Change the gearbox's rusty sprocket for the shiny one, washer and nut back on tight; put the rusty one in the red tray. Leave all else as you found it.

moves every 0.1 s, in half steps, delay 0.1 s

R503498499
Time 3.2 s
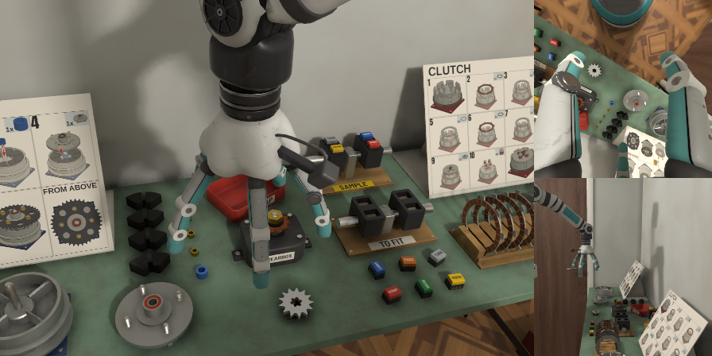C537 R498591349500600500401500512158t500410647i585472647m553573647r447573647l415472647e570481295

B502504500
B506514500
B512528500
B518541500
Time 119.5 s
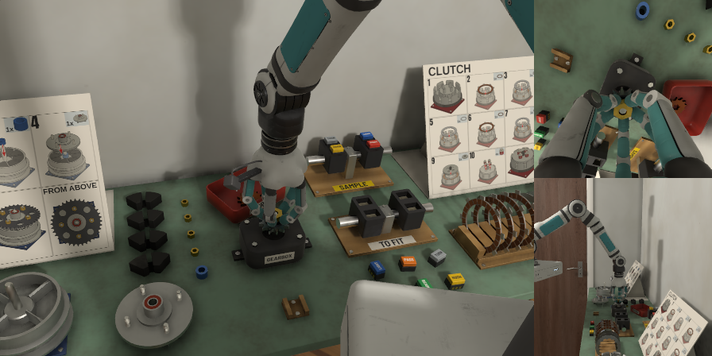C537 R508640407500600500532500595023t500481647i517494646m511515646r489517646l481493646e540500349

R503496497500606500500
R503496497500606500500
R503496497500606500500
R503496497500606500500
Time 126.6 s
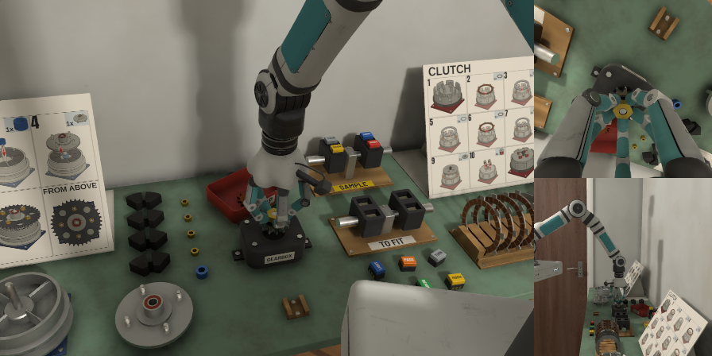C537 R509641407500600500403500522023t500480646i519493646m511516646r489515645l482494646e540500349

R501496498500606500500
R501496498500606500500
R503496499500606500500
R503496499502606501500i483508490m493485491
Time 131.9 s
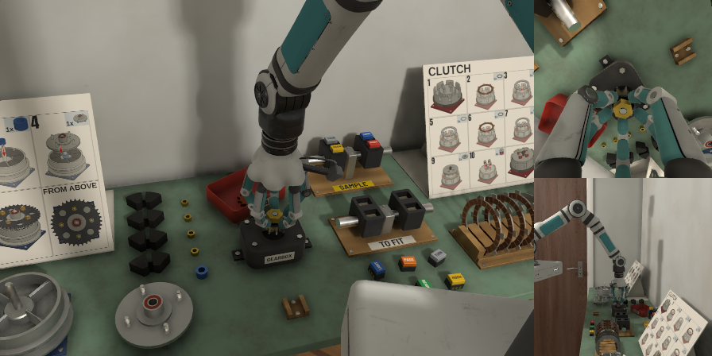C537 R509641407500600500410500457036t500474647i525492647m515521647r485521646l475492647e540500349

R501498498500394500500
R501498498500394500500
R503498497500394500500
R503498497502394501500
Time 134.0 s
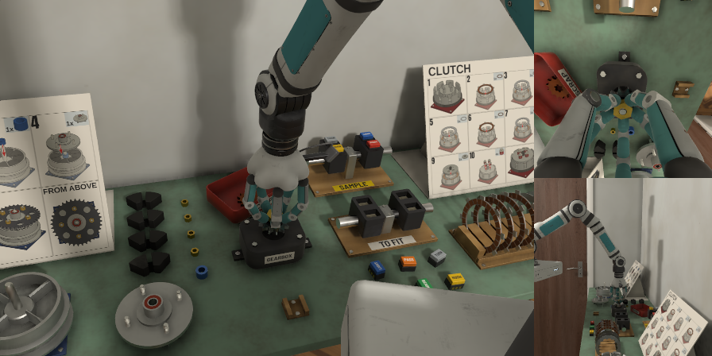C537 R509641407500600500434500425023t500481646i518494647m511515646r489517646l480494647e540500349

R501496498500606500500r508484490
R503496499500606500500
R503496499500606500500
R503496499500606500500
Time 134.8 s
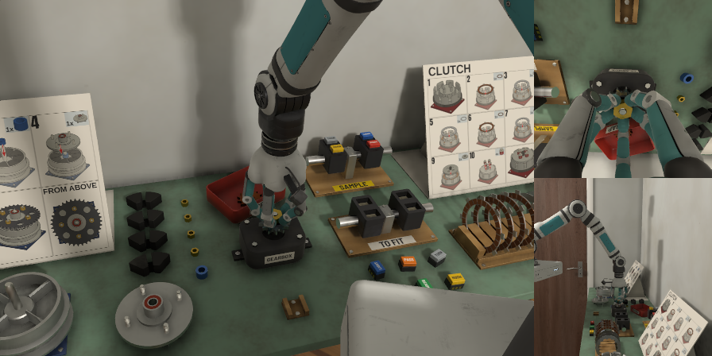C537 R508641407500600500424500566023t500481646i518494647m511515646r489517646l480494647e540500349

R503496499500606500500
R503496497500606500500
R503496497500606500500
R503496497500606500500i483507490m488487491r507483490
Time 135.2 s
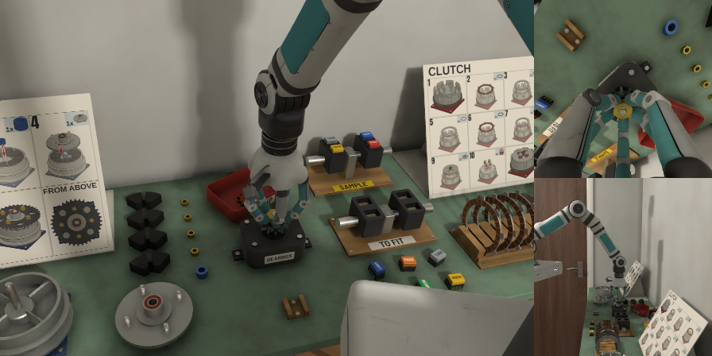C537 R508641407500600500493500600023t500481646i518494647m512515646r489517646l480494647e540500349

R503496497500606500500
R503496497500606500500
R503496497500606500500
R503496497500606500500
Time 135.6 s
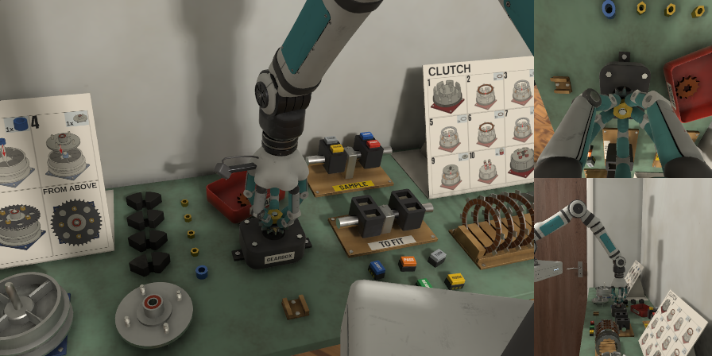C537 R508641407499600500565501576023t500481646i518494647m511515646r488516646l480494647e540500349

R502496496500606500500
R502496496500606500500
R502498496498606499500
R502498496498608499500
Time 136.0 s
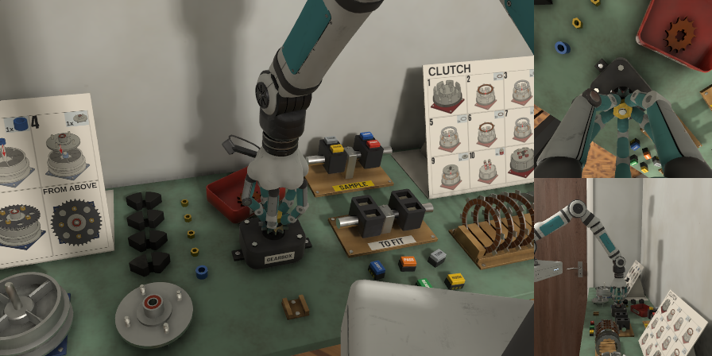C537 R509641407499600500600501507023t500480646i518494647m511515646r488516646l480493647e540500349

R502498496500608500500
R502498496500606500500
R502498496500578500500
R501498498500536500500
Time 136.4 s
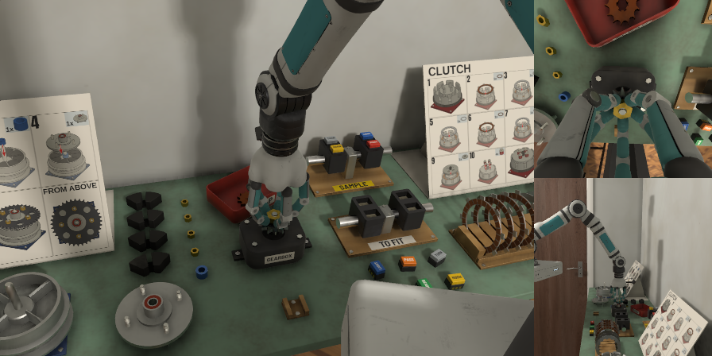C537 R509641407500600500576501434023t500481646i517494646m511515646r488516646l480494647e540500349

hold
hold
Rt500508496i488505493m492491494r505488493l514504493
Rt500502499i496501498m498497498r502496498l504501498
R502498496500498500500t500499500i501500500m500501500r500501500l499500500
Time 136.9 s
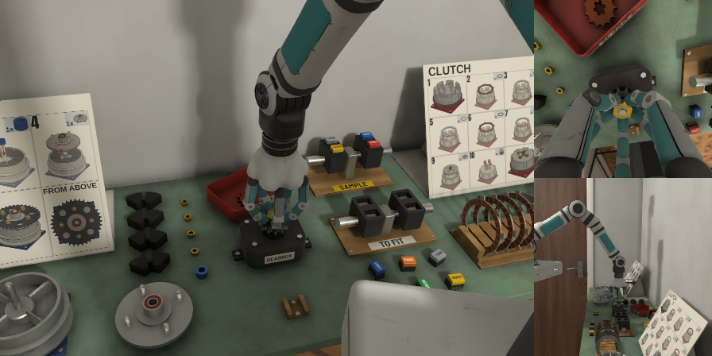C537 R509641407500600501564500424023t500480646i517494646m511515646r488517646l480494647e540500349

R502498496500496500500
R501498498499490502500t500499500m500501500r499500500
R501498498499478502500i501499500m501501500r499500500l499500500
R502498496500446500500t500497500i503498500m502502500r498502500l497499500
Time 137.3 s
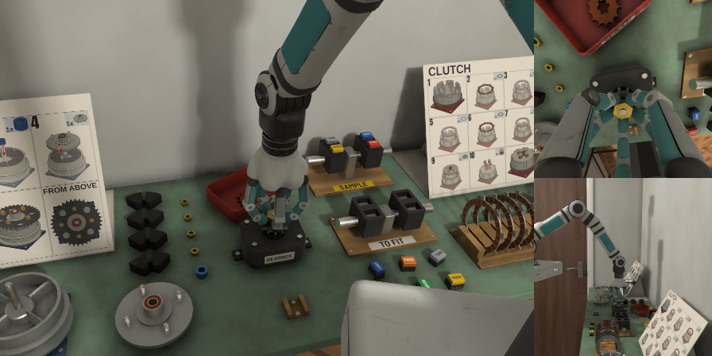C537 R509641407499600500569501427027t500478646i520494647m512517647r487518646l478493647e540500349

R502498496500414500500t500496499i504498499m503503499r497503499l496499499
R503498499500398500500t500496499i504498499r498502499
R503496499500396500500t500499500m501501500r499501500l499499500
R503496499500396500500i502499500m501502500
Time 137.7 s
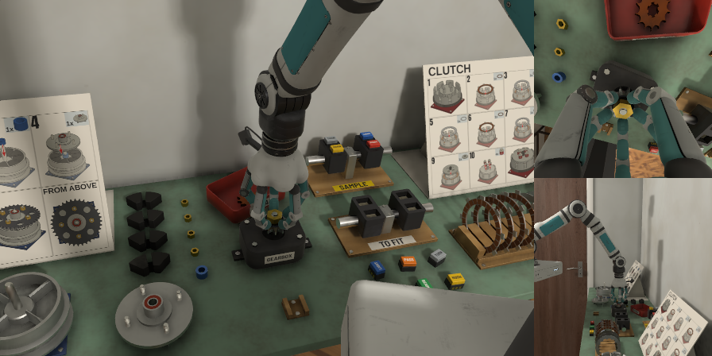C537 R509641407500600500598500482034t500474646i523492646m514520646r485520646l475492646e540500349

R501498498500394500500t500500501m501501501r500501501
R501498498502394501500
R501498498502396501500
R503498497500396500500
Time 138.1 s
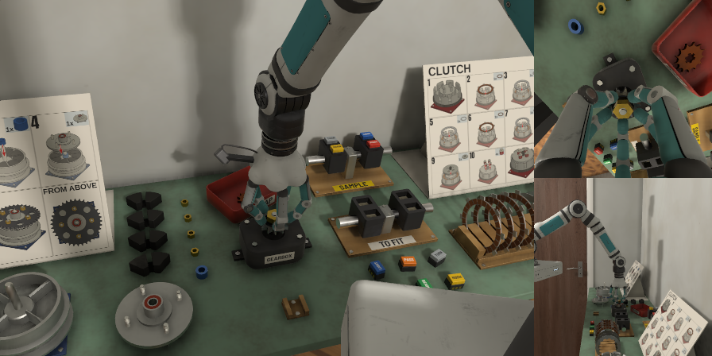C537 R508641407500600500583500556036t500474647i525491646m515521647r485521646l475492647e540500349

R503498497500394500500i500501500
R501498498500394500500
R501496498500396500500
R501498498500396500500
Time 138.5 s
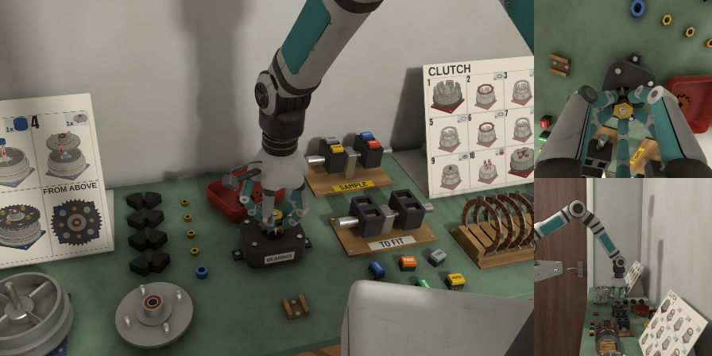C537 R509641407500600500519500598036t500474647i525492646m515521647r485521647l475492647e540500349

R503498499500396500500
R503498499500394500500
R502496496500402500500
R502498496500438500500
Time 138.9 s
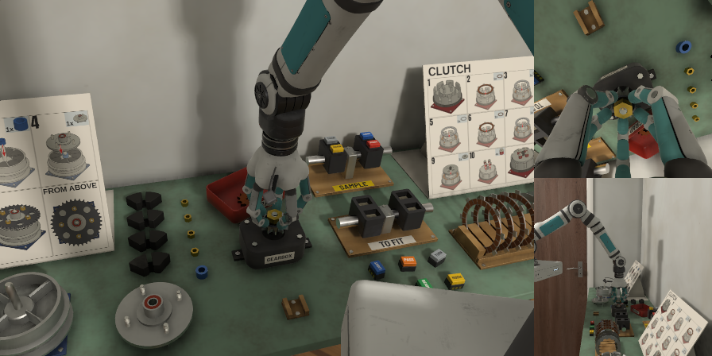C537 R509641407500600500445500584036t500474647i525492646m515521647r485521647l475492647e540500349

hold
hold
hold
Rt500504500i498501501m497497500r502497500l504501500
Rt500507500i494502501m495494500r504494500l507502500
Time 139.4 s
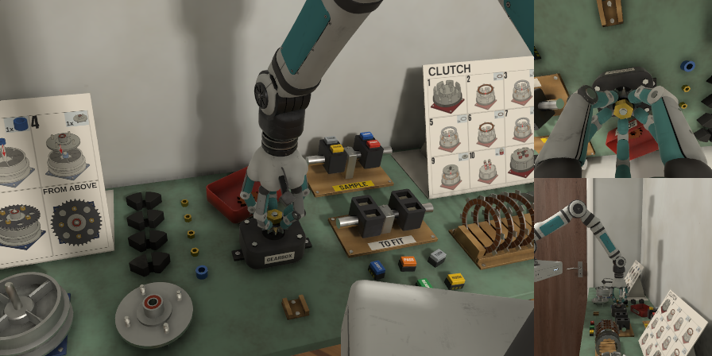C537 R509641407500600500431500573036t500474647i525492646m515521647r485521647l475492647e540500349

Rt500510500i491503500m494492500r506492500l510503500
R501496498502502501500t500505500i489503500m496495500r506491500l510504500
R501498498500506500500t500500499i494502499m500499499r500500499l500501499
R501500498500512500500t500508496i492502495m494492494r505492494l510504494
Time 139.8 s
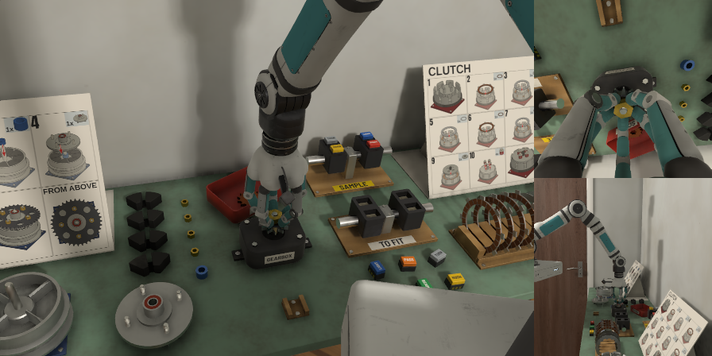C537 R509641407500600500432500573025t500479648i519494649m512517648r488517649l480493649e540500349

R501500498500524500500t500517490i480507486m486481486r513481485l522507485
R503500499500542500500t500524486i471510478m480473478r520472477l533510477
R503498499500570500500t500519489i476509484m483479484r516476483l528508482
R503498499502594501500t500520489i475511482m481478482r515475482l528509482
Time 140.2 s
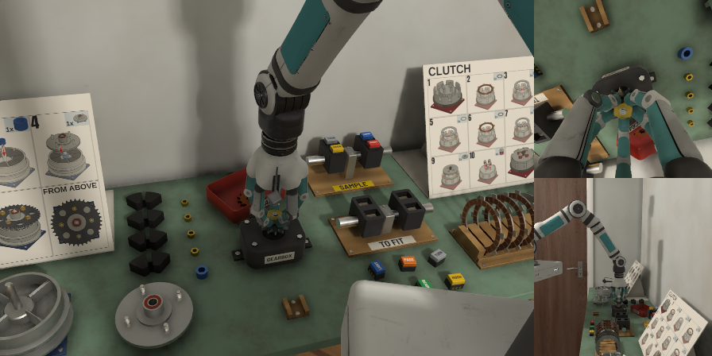C537 R509641407500600500452500588022t500482646i517493647m513514647r490517646l481494647e540500349

R503498499502606501500t500519489m481480482r513475482l527508482
R503498499500608500500t500521488i474513481m479478481r514473481l529509481
R501498498498608499500i474513480m479478480r514473480l529509480
R503498499500608500500i473513480r514472480l530509480
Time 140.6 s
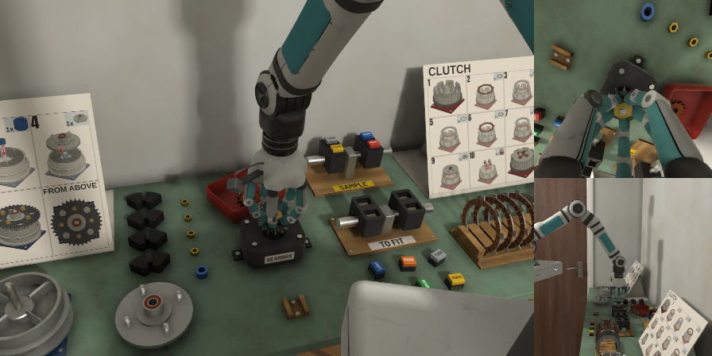C537 R509641407500600500527500596022t500482646i517493647m513514647r490517647l481494647e540500349

R503498499500608500500t500522486i472514478m478476478r515471478l531510478
R503498499500608500500t500521487i473514479m478478479r514472479l530509479
R503498497500598500500t500524485i470515476m476475476r516469476l533510476
R503498497500582500500t500522487i473515479m478477479r514471479l531510479
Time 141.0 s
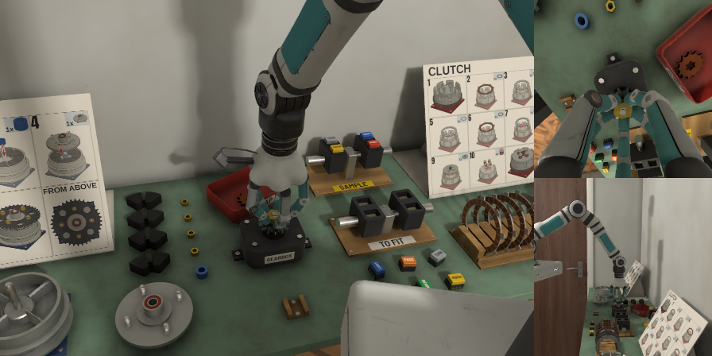C537 R508641407500600500587500549022t500482647i517493647m512514647r490517647l481493647e540500349

R503498497500570500500t500524485i470515476m476475476r516469476l533510476
R503500497500568500500
R503500497500568500500i470516476
R503500497500568500500r515468476
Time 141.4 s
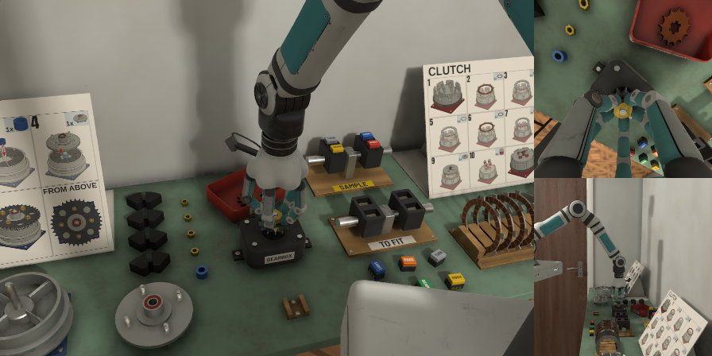C537 R508641407500600500600500499022t500482647i517493647m512514647r490517647l481493647e540500349

R503500497500568500500
R503500497500568500500
R503500497499568502500i471518475m474477475r513467475l535507475
R503500497500568500500m472478475r511465475l535504475
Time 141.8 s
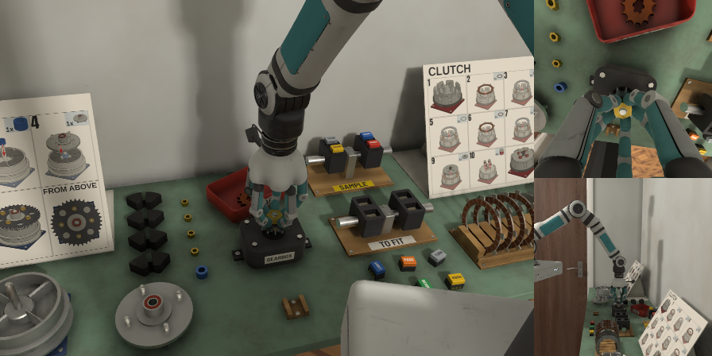C537 R508641407500600500588500452022t500482646i516492647m515513647r492519647l480497647e540500349

R502500496500552500500i473521476l536501476
R502500496500526500500i473522476m470480475r508463474l537499475
hold
Ri470514476m475476475r515468475l535505475
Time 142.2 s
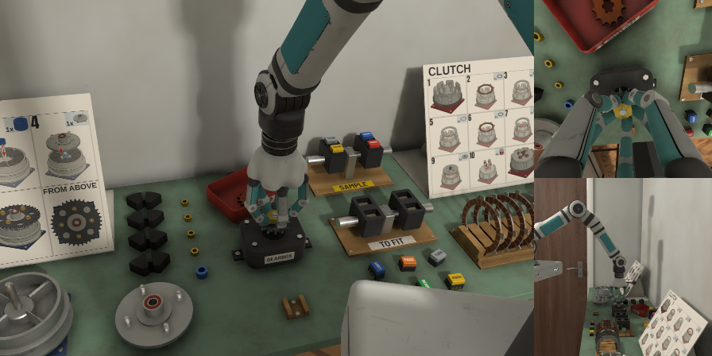C537 R509641407500600500571500430023t500482646i516490646m516512647r493520647l480498647e540500349

Rm477474475r517469475l534506475
Rt500518488i476512481m480479480r512473480l529505480
R503498497500504500500t500499496i496505493m493497493r499490493l508499493
Rt500479500i519497499m508517499r484510499l484491499
Rt500473501i526495501m513524501r479517501l477489501
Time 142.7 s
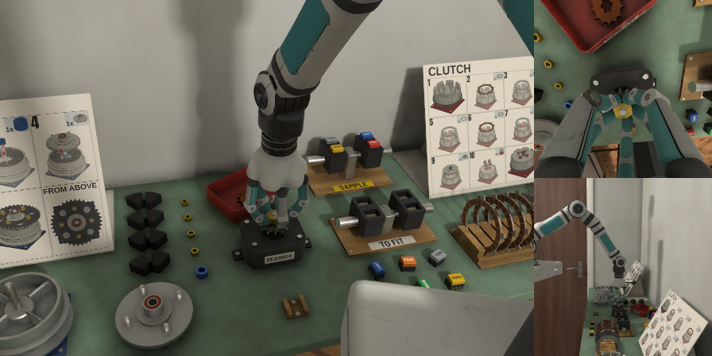C537 R509641407500600500570500429024t500480645i517489645m517511645r494520645l480497645e540500349

Rt500474502i530494502m515527502r479521502l473488502
Rt500488500i517497501m507516501r488513501l485493501
Rt500497500i506500500m501507500r496504500l495497500
Rm498501500
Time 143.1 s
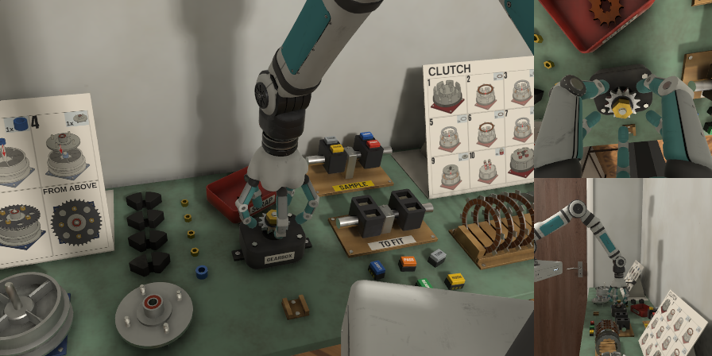C537 R509641407500600500570500428077t500454646i544485646m528537646r473538647l456485647e540500349

R501494498
R502490496
R502478496
R501466498
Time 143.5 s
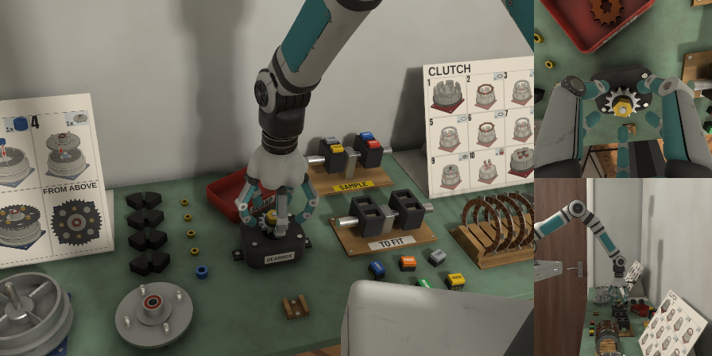C537 R509640407500600500570500428075t500454647i544486646m527537646r473537646l457485647e540500349

R502450496
R502434490
R500422476
R497418457
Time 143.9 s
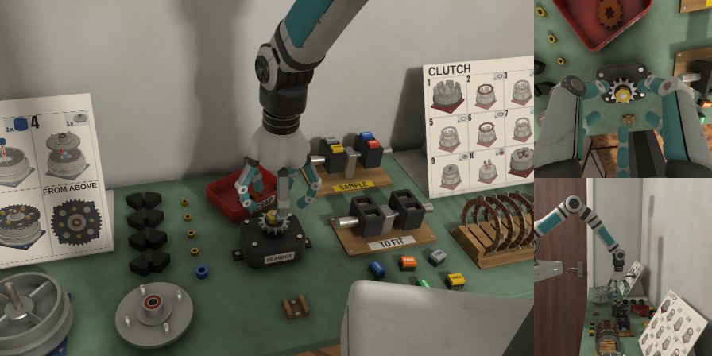C537 R509628406500600500570500428075t500454647i544486646m527537646r473537646l457485647e543494344

R495428443
R494442434
R495458441
R497472457
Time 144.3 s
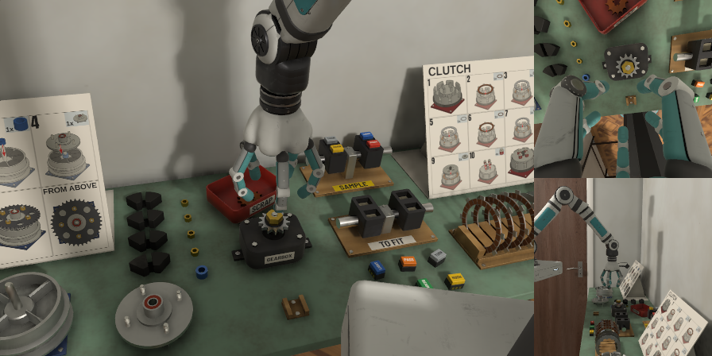C537 R507614394500600501570500428075t500454647i544486646m527537646r473537646l457485647e546482332

R500486476
R500494489
hold
hold
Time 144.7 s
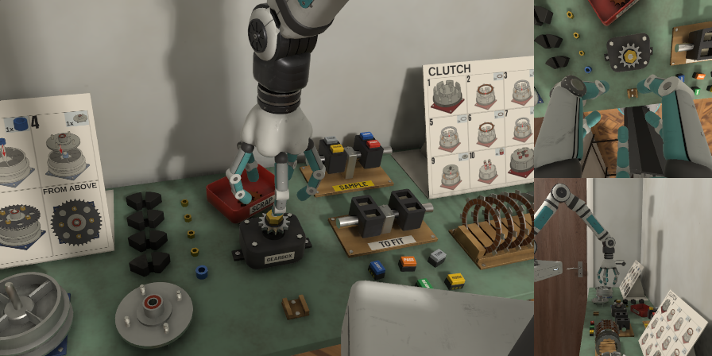C537 R507612390500600500570500428075t500454647i544486646m527537646r473537646l457485647e547479327

hold
hold
hold
hold
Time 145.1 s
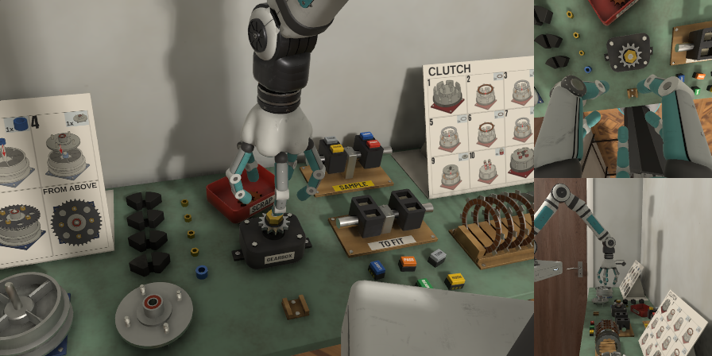C537 R507612390500600500570500428075t500454647i544486646m527537646r473537646l457485647e547479327

hold
hold
hold
hold
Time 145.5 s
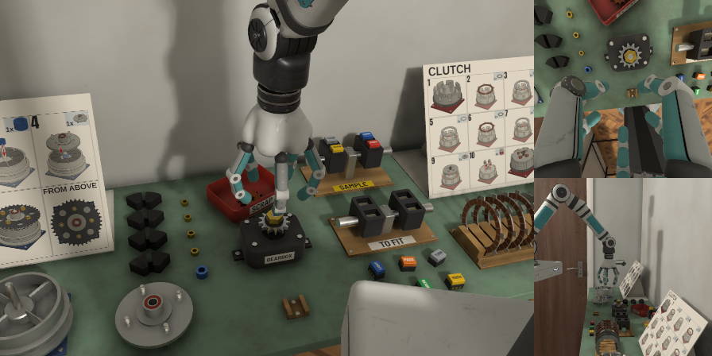C537 R507612390500600500570500428075t500454647i544486646m527537646r473537646l457485647e547479327

done
